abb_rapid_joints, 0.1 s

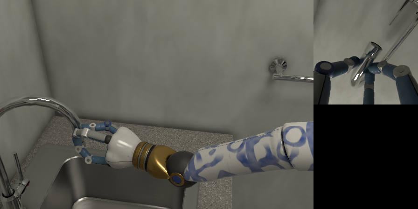R joints -65 38 -25 90 27 -34 -97, 622 501 1158, 87 49 1, -49 87 1, 15, tips 0 -21 146, 6 11 142, -6 12 142. Torso joints 498. Camera 9 716 1696, 66 -46 -59, -57 -82 -1
MoveAbsJ [-65.3,37.6,-25.5,89.6,27.1,-33.7,-97.1], vmax, fine, tool0;
g_MoveTo 14.9;
Set_thumb [0.0,-20.8,146.4];
Set_index [5.8,11.4,142.2];
Set_middle [-5.7,11.5,141.7];
Set_torso [497.7];

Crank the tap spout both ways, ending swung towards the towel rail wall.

MoveAbsJ [-49.1,37.1,-14.4,87.1,-4.7,-33.6,-77.3], vmax, fine, tool0;
g_MoveTo 0.3;
Set_thumb [0.0,0.2,135.8];
Set_index [-4.0,-2.5,133.2];
Set_middle [2.8,-1.8,133.7];
